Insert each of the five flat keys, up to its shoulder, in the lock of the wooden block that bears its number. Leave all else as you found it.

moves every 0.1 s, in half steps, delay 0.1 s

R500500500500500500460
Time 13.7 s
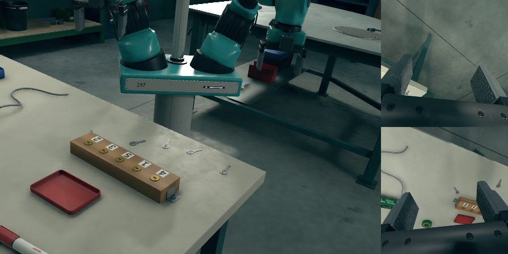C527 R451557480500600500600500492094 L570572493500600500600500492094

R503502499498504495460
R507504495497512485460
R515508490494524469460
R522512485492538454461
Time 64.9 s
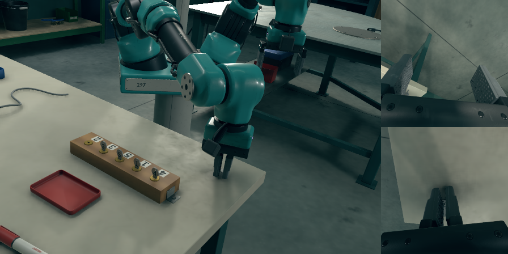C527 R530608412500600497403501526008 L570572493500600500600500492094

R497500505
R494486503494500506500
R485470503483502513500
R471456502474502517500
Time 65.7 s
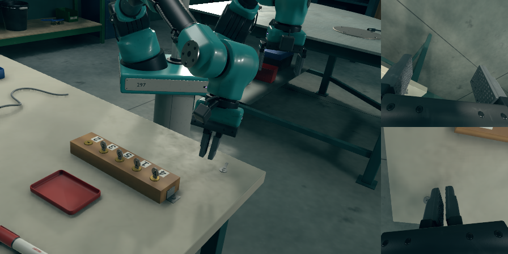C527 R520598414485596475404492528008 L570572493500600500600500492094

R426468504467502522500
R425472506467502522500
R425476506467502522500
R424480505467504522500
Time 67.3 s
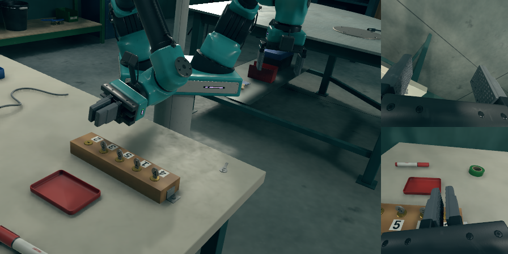C527 R460586418443505418420474554008 L570572493500600500600500492094

R497506501493502505500
hold
hold
R504500500505500498526
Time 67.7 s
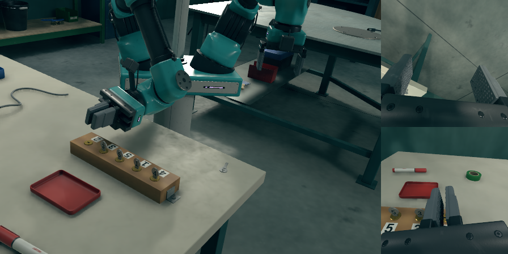C527 R459587419442499419421474556008 L570572493500600500600500492094

R512500500512498495500
R524500498520496489500
R537502496529496485500
R549504495533496482500
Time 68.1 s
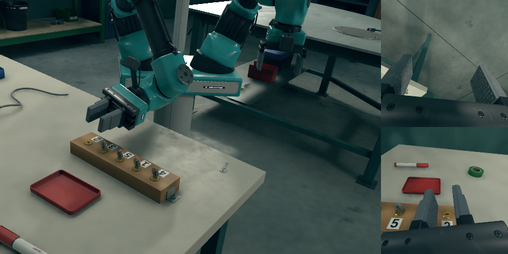C527 R463587418444512418419473552034 L570572493500600500600500492094

R559506494533494482500
R567506495533494482500
R572506495534494480500
R574506496534494480500
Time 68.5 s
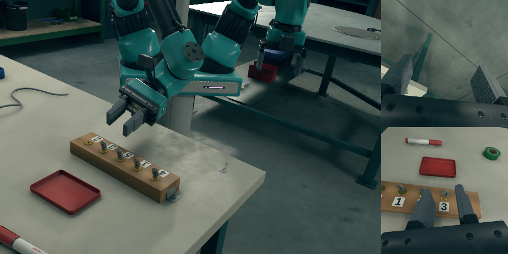C527 R477588417450540423413472541034 L570572493500600500600500492094

R572508495535494483500
R572510495535494483500
R574512496533496482500
R574514496533494482500
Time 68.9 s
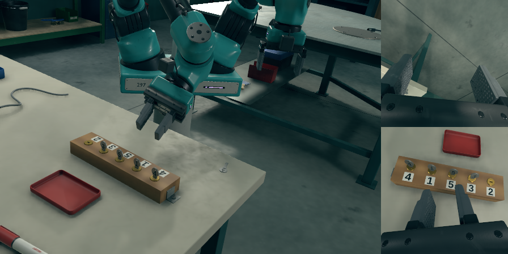C527 R493590416460565435408475531034 L570572493500600500600500492094

R572514495533494482500
R572514495534494480500
R572516495534494480500
R574520496534494480500
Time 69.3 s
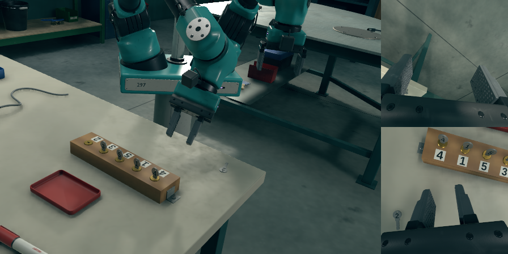C527 R510593415473584452404481521034 L570572493500600500600500492094

R570524498533494482500
R564526497533496482500
R555528497533496482500
R543530497533494482500
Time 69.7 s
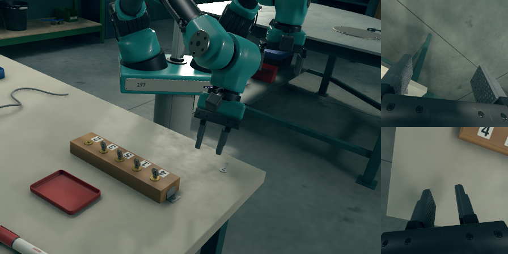C527 R525597414487596475402490514034 L570572493500600500600500492094

R531530497532494484500
R517526498526496487500
R509518500519498490500
R503510499510498494500
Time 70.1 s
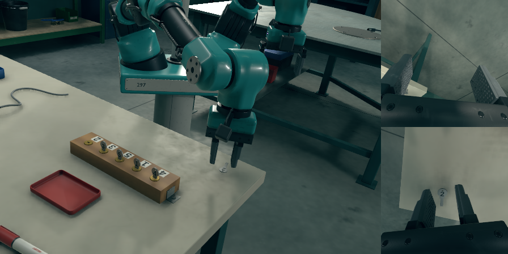C527 R531603414498600495400499509034 L570572493500600500600500492094

hold
hold
hold
R502510497500500500493
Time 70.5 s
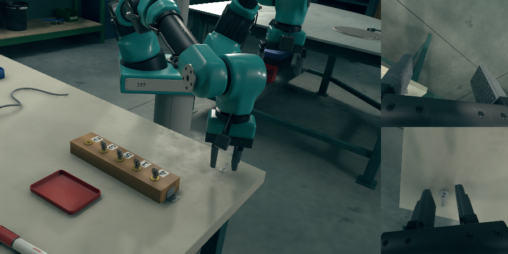C527 R531604414500600498400500509034 L570572493500600500600500492094

R504522493
R502524492
R500518496
R501514498
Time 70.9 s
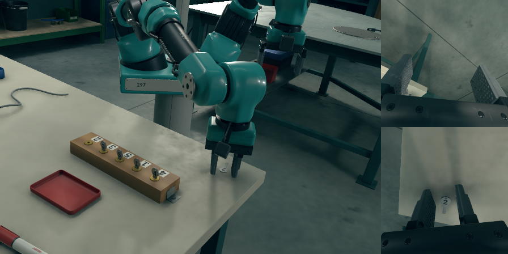C527 R532608413500600498400500509027 L570572493500600500600500492094

R500510500
hold
hold
R500506500500500500482
hold
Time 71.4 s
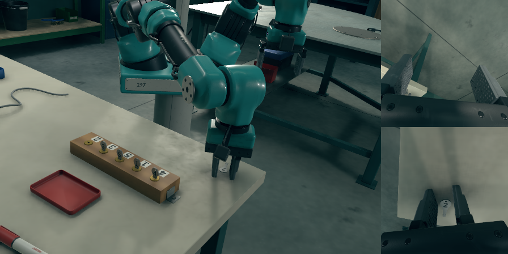C527 R532609413500600498400500509027 L570572493500600500600500492094

hold
hold
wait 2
R500500500
R497492501497500501500
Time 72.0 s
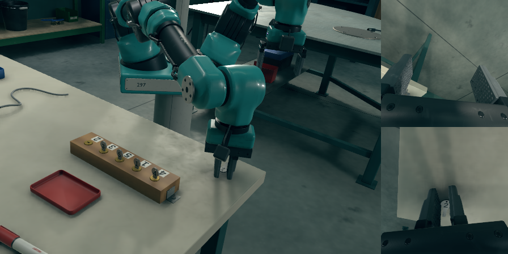C527 R532609413500600499400500509016 L570572493500600500600500492094

R490478501487502506500
R478462502477504512500
R461456503471504515500
R446454506467504518500
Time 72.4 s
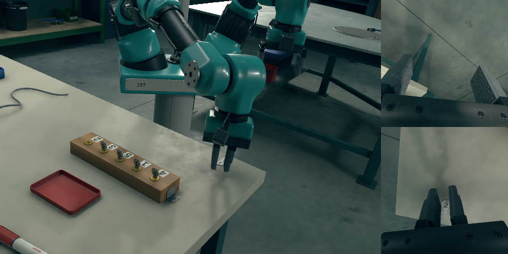C527 R526602413492598483401494511016 L570572493500600500600500492094

R436456507464504519500
R430460506464506519500
R424466505466506520500
R424470505466506520500
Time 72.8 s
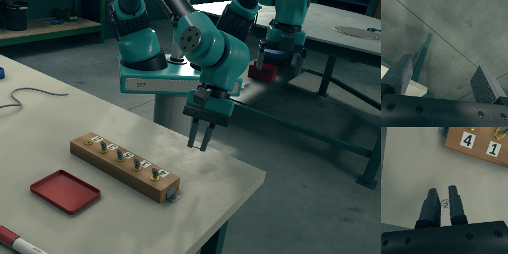C527 R511593414478588458403484518016 L570572493500600500600500492094

R424474505464506519500
R424478505466506520500
R421480506466508520500
R421482506466508520500
